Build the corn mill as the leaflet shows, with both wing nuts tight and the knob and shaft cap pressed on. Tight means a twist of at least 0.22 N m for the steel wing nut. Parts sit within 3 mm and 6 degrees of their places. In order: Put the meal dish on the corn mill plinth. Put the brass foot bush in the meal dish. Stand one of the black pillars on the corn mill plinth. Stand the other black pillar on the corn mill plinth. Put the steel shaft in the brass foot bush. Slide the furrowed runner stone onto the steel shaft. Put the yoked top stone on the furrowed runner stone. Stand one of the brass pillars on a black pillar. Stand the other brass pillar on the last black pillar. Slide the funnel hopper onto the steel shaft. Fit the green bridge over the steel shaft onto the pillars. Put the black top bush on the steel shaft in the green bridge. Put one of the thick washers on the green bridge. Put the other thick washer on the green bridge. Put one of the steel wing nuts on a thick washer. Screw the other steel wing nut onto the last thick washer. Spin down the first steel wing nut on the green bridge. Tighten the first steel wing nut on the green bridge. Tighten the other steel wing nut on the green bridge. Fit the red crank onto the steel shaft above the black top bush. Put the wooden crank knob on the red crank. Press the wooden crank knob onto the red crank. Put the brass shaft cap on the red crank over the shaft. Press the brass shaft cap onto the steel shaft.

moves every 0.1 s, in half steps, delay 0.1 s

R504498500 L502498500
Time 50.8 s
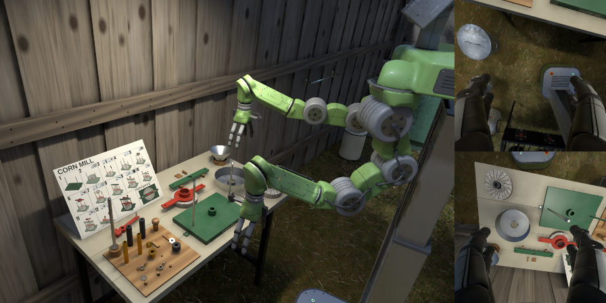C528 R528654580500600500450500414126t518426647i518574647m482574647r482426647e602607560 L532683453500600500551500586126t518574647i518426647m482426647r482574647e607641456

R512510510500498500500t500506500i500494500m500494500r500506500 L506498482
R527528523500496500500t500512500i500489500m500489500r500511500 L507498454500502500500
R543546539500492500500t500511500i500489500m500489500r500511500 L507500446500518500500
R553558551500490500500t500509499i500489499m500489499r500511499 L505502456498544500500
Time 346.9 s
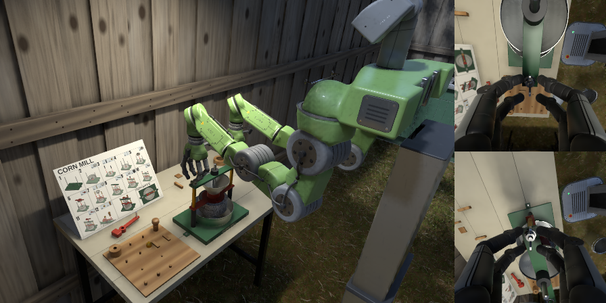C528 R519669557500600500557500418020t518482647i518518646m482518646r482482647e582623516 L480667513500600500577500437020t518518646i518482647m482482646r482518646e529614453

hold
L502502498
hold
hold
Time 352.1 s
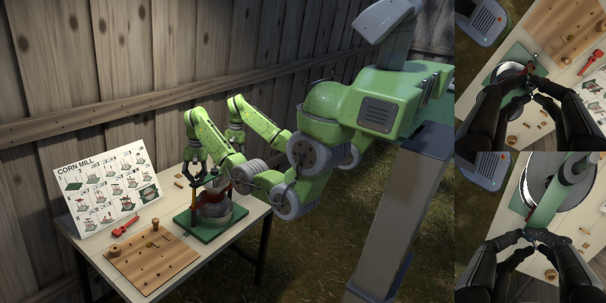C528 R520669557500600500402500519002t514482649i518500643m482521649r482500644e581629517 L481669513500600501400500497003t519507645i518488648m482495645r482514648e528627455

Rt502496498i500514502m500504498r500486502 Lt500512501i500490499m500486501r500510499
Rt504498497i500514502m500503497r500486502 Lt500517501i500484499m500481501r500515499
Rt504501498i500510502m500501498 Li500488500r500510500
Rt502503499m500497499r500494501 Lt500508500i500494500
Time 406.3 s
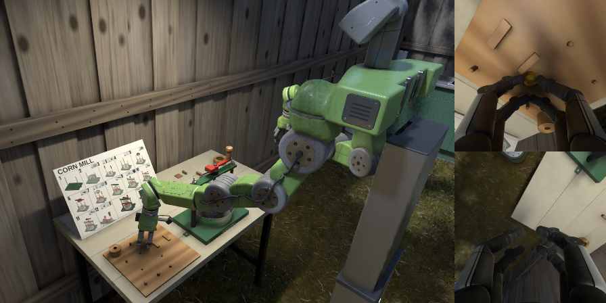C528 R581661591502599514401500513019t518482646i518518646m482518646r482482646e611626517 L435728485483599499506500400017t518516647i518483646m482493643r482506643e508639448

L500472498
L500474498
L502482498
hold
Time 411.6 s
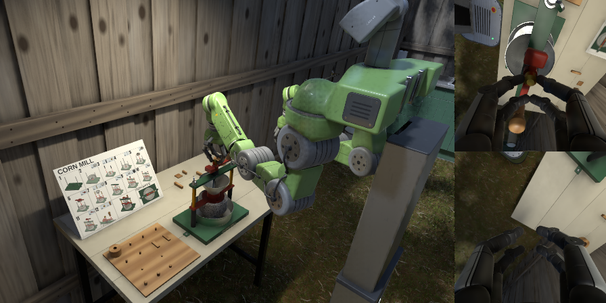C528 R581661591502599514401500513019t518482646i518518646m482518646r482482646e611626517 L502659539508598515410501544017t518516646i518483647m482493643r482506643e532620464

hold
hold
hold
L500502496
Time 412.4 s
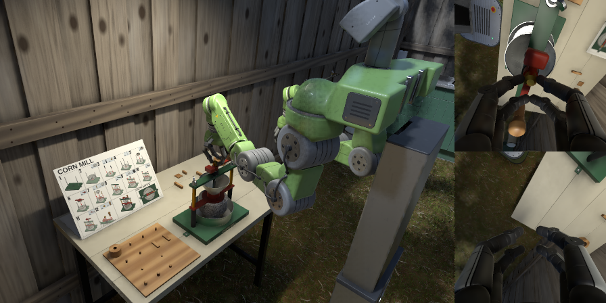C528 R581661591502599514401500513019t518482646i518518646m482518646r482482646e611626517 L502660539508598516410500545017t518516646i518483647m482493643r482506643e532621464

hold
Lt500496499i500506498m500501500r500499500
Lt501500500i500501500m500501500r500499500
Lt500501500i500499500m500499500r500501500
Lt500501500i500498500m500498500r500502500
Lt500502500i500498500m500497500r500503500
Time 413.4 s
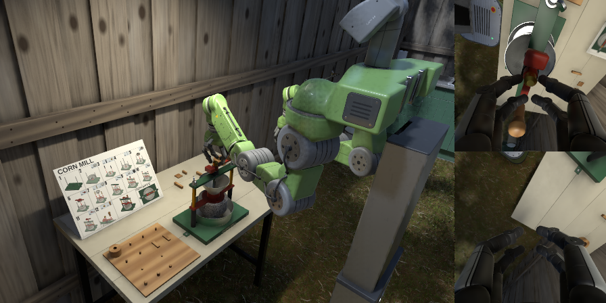C528 R581661591502599514401500513019t518482646i518518646m482518646r482482646e611626517 L502660539508598516410500544025t518521647i518480647m482489644r482510644e532621464

Lm500492502r500508502
Lr500505502
Lm500497501r500503501
L500490498m500498501r500502501
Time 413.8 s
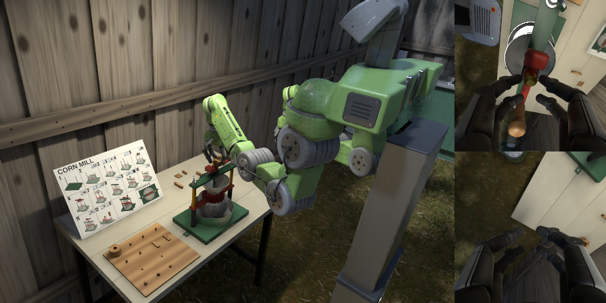C528 R581661591502599514401500513019t518482646i518518646m482518646r482482646e611626517 L502660539508598516410500544026t518521647i518479647m482481646r482519646e532621464

L500478500
L502470500
L502472498
L500480496
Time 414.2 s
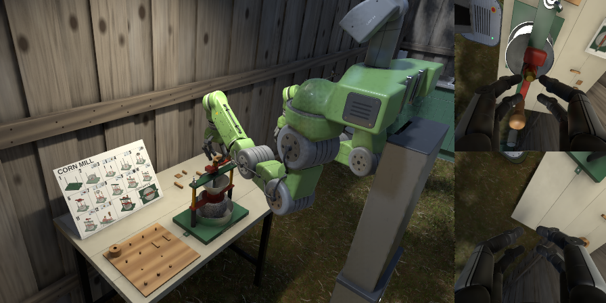C528 R581661591502599514401500513019t518482646i518518646m482518646r482482646e611626517 L502656539508598516410500544026t518521647i518479647m482479647r482520647e531619465

hold
hold
hold
Lt500494500i500506500m500505500r500495500
L502498498
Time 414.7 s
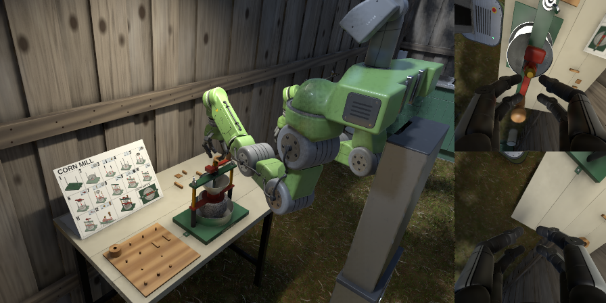C528 R581661591502599514401500513019t518482646i518518646m482518646r482482646e611626517 L502654539508598516410500544026t518521647i518479647m482479647r482520647e531617465

Lt500494500i500506500m500505500r500495500
Lt500494500i500506500m500505500r500494500
Lt500494500i500506500m500505500r500495500
Lt500494500i500506500m500505500r500494500
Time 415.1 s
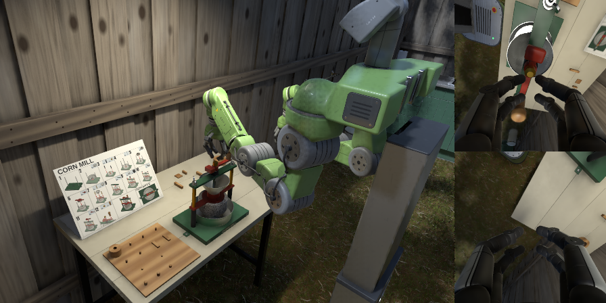C528 R581661591502599514401500513019t518482646i518518646m482518646r482482646e611626517 L502654539508598516410500544013t518514647i518485647m482485647r482515647e531617465

Lt500494500i500507500m500505500r500494500
Lt500494500i500507500m500505500r500494500
Lm500505500r500494500
Li500504499m500506500
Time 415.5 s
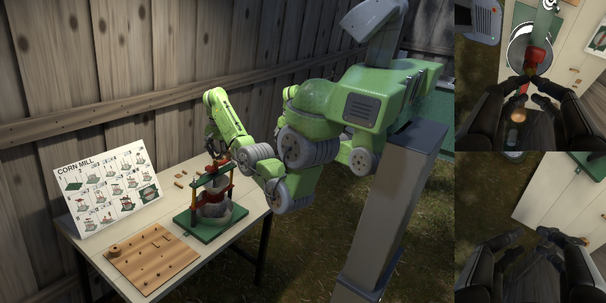C528 R581661591502599514401500513019t518482646i518518646m482518646r482482646e611626517 L502654539508598516410500544000t518507647i518492648m482490647r482508647e531617465

Lt500494497i500509496m500506497r500494497
Lt500496498i500507497m500504498r500495498
L500504496
L500512496t500495498i500508497m500505498r500494498
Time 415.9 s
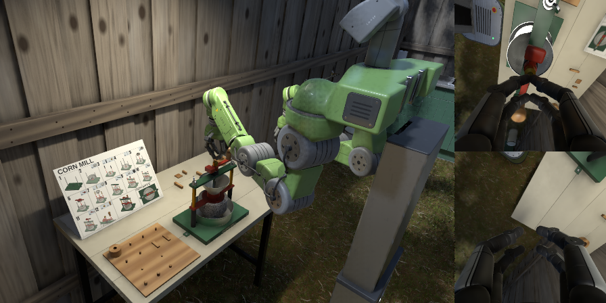C528 R581661591502599514401500513019t518482646i518518646m482518646r482482646e611626517 L502654539508598516410500544000t518505647i518493648m482493647r482506647e531617465

L500516498
L500514498
L500516496t500496498i500507497
L500522496
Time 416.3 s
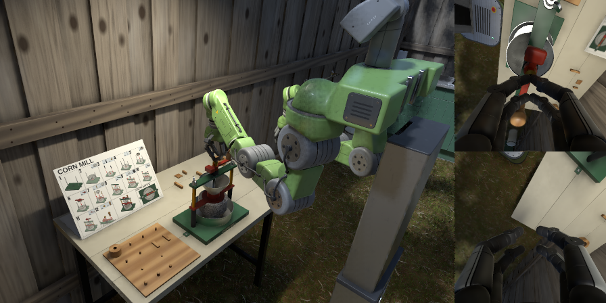C528 R582661591502599514401500513019t518482646i518518646m482518646r482482646e611626517 L502656539508598516410500544000t518506647i518494647m482493647r482505647e531619465

L500522498i500506498
Lt500492496i500510496m500509496r500491495
hold
Lr500491496
Lt500491497i500511497
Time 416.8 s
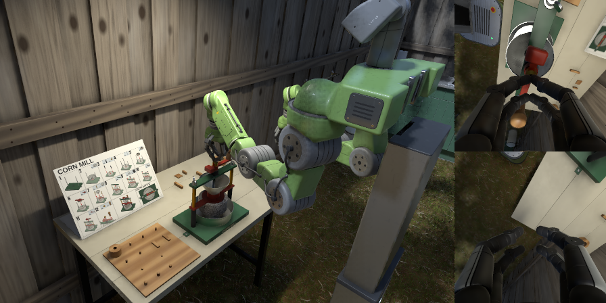C528 R582661591502599514401500513019t518482646i518518646m482518646r482482646e611626517 L502656539507598516410500544000t518506647i518494646m482493646r482505646e531619465

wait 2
L500510496t500494497i500509497m500507497r500494497
L500502496t500503499i500499499m500498499r500503499
L498496498t500513499i500487500m500488500r500514500
L500490498t500516500i500483500m500485500r500517500
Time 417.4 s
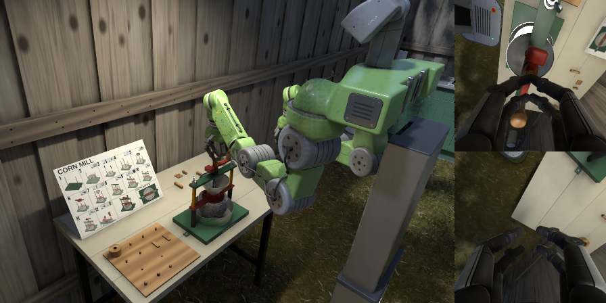C528 R581661591502599514401500513019t518482646i518518646m482518646r482482646e611626517 L502656539508599515410500544000t518507647i518494646m482493646r482506646e531619465

L502488496i500484501
Li500491500
Li500497500
hold
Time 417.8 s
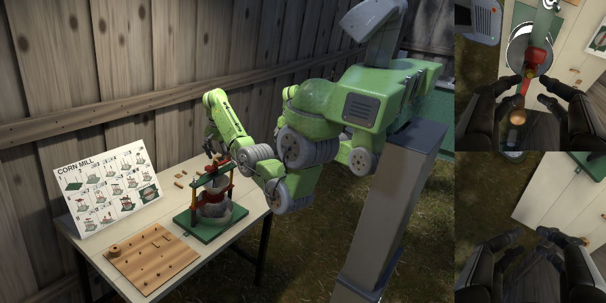C528 R581661591502599514401500513019t518482646i518518646m482518646r482482646e611626517 L502655539508598516410500544028t518522647i518478647m482479646r482521646e531618465

L500510498
Re498498502 L498522498e498522502
L500524496
L500520496
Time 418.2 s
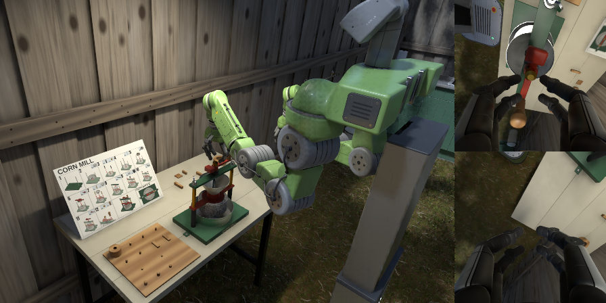C528 R581661591502599514401500513019t518482646i518518646m482518646r482482646e611625517 L502657539508598516410500545029t518522647i518477646m482478646r482522647e531620465

hold
L502504496
hold
hold
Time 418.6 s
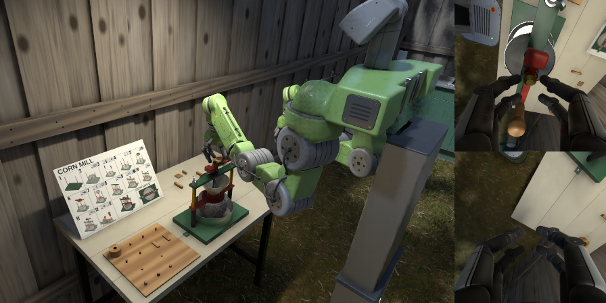C528 R581661591502599514401500513019t518482646i518518646m482518646r482482646e611625517 L502660539508598516410500544029t518522647i518477646m482478646r482522647e532622464

Lt500496500i500502500m500502500r500497500
Lt500494500i500508500m500504500r500495500
Li500504500m500504500
Lt500494500i500505500m500504500r500495500
Lt500499500i500500499m500504500r500495500
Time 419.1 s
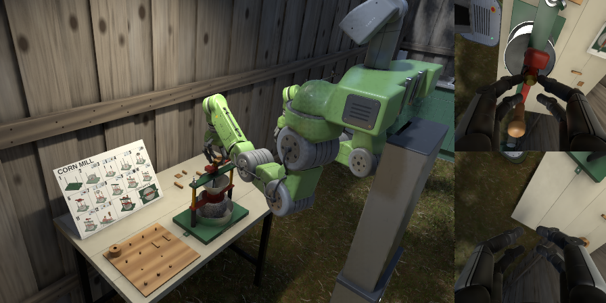C528 R581661591502599514401500513019t518482646i518518646m482518646r482482646e611625517 L502660539508598516410500544020t518518647i518482647m482481646r482519647e532622464

Li500500499m500504500r500495500
Lt500497499i500502500m500501500r500499500
Lt500486495i500516495m500514495r500486494
Lt500477489i500530486m500527486r500474485
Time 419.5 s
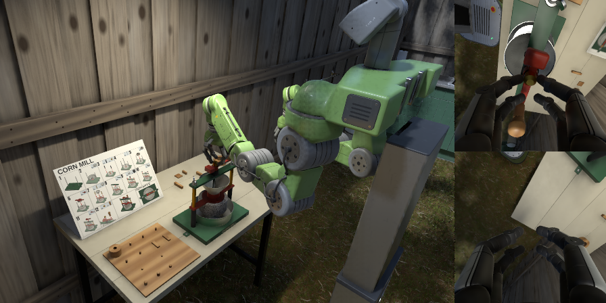C528 R581661591502599514401500513019t518482646i518518646m482518646r482482646e611625517 L502660539508598516410500544020t518517647i518481646m482485646r482514647e532622464

Lt500472484i500538478m500533479r500467479
Lt500475487i500534482m500522487r500479487
Lt500479490i500530485m500517491r500483491
Lt500486495i500521492m500508497r500492497
Lt500490497i500515495m500503500r500497500
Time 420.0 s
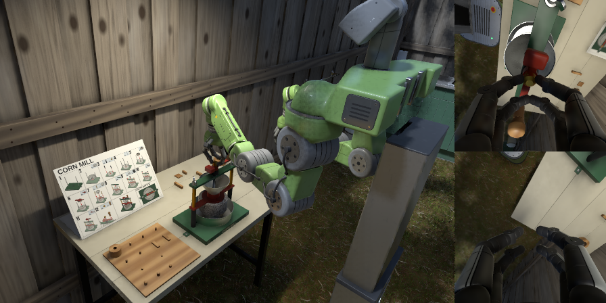C528 R581661591502599514401500513019t518482646i518518646m482518646r482482646e611625517 L501660539508598516410500545016t518515647i518483646m482494643r482505642e532622464

Lm500503499
Li500514495m500503499r500497499
Lt500490496i500513495m500502499r500498499
L502496498t500491497i500511496m500500499r500499500
L502492498t500492497m500499500r500501500
Li500510497
Lt500491497i500511496m500501500r500499500
Lt500490496i500513495m500503499r500497499
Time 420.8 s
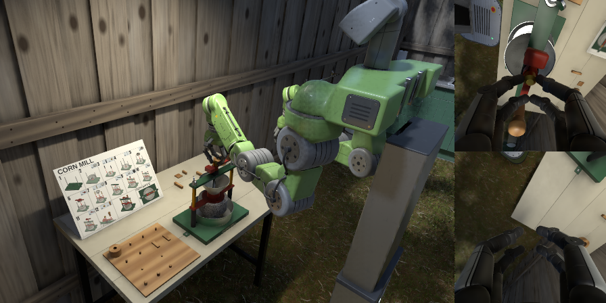C528 R581661591502599514401500513019t518482646i518518646m482518646r482482646e611625517 L502660539508598516410500545017t519516647i518482647m482492644r482507643e532622464

Lt500489495i500515494m500505498r500496498
Lt500491497i500512496m500504499
Lt500497499i500504499m500501500r500499500
Lt500501500i500499500m500499500r500501500
Lt500501500i500499500m500498500r500502501
Lt500502500i500498500m500497500r500503500
L500500496t500502499i500497499m500496500r500503500
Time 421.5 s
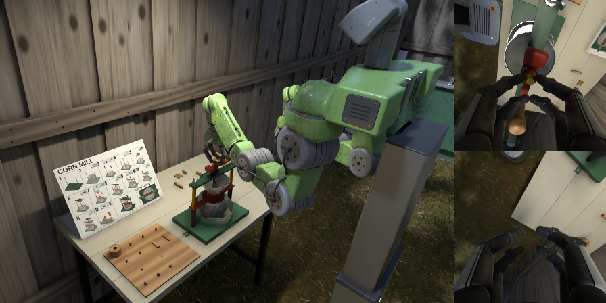C528 R581661591502599514401500513019t518482646i518518646m482518646r482482646e611625516 L502659539508598516410500545020t519517648i518481647m482492644r482507643e532622464

Lt500506500i500494500m500493501r500508501
Lt500507499i500494500m500489502r500512502
Lt500505499i500497500m500490502r500512502
Lt500502499m500492502r500509502
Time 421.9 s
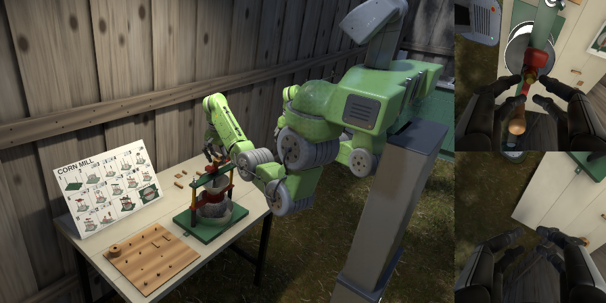C528 R581661591502599514401500513019t518482646i518518646m482518646r482482646e611625517 L502659539508598516410500545030t519523647i518477647m482485645r482514644e531622465

Lm500495501r500506501
Lr500503501
L502494496
L500476496
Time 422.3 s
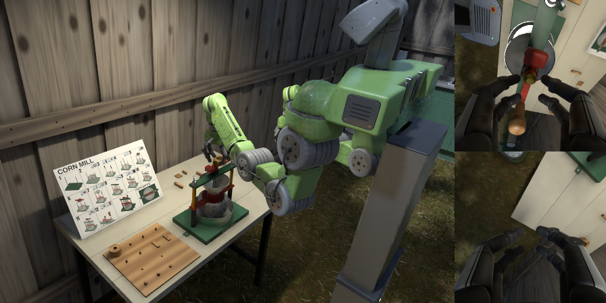C528 R581661591502599514401500513019t518482646i518518646m482518646r482482646e611625517 L502659539508598516410500544033t519525646i518476647m482477646r482523646e531622465

L498456494r500501500
L481446478
L465450459
L451462443
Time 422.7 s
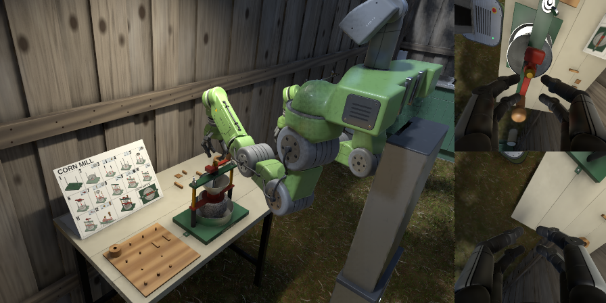C528 R581661591502599514401500513019t518482646i518518646m482518646r482482646e611625517 L500652537508598516410500544033t519525646i518476647m482476646r482524646e531617464

L442474433e481478468
Re498506504 L436482427e479478464
L436482427e479484470
L440484429e477492475
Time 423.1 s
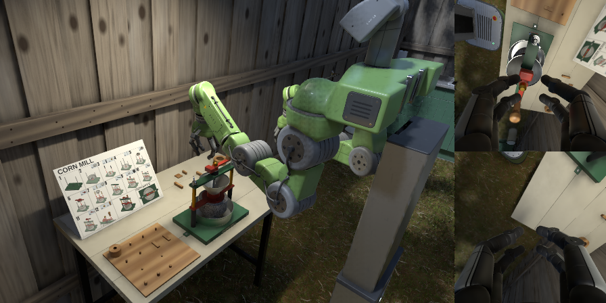C528 R581660591502599514401500513019t518482646i518518646m482518646r482482646e611625517 L488645524508598516410500544033t519525646i518476647m482476646r482524646e527612457

L445482437
L457486451
L473490467
L488494482
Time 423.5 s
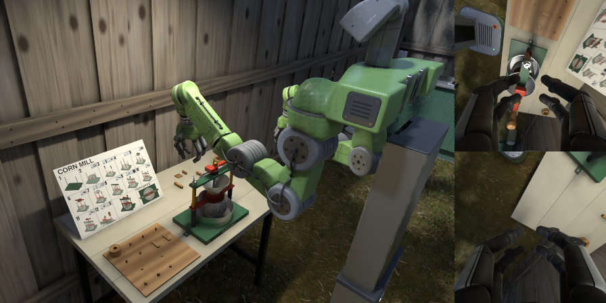C528 R581661591502599514401500513019t518482646i518518646m482518646r482482646e611626517 L476642511508598516410500544033t519525646i518476647m482476646r482524646e523610452

hold
hold
hold
hold
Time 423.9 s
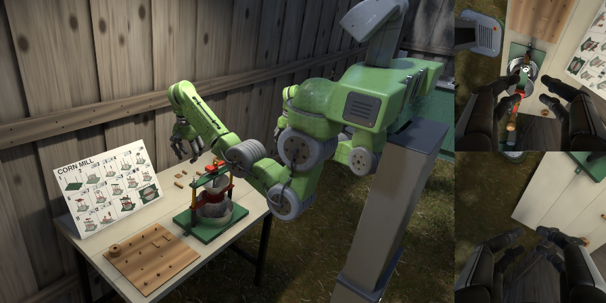C528 R581661591502599514401500513019t518482646i518518646m482518646r482482646e611626517 L475642509508598516410500545033t519525646i518476647m482476646r482524646e522609451

hold
hold
hold
hold
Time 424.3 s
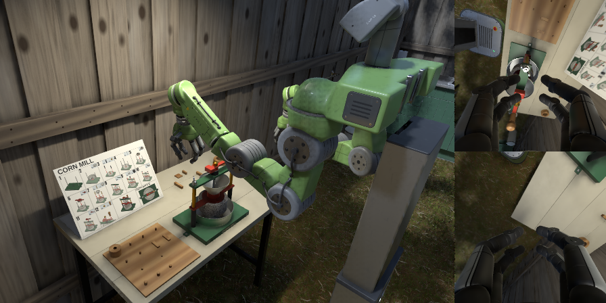C528 R581661591502599514401500513019t518482646i518518646m482518646r482482646e611626517 L475642509508598516410500544033t519525646i518476647m482476646r482524646e522609451

hold
hold
hold
hold
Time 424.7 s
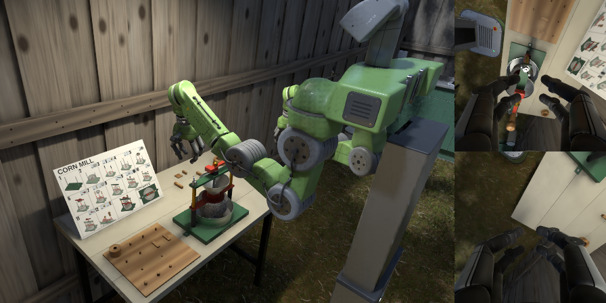C528 R581661591502599514401500513019t518482646i518518646m482518646r482482646e611626517 L475642509508598516410500544033t519525646i518476647m482476646r482524646e522609451

done
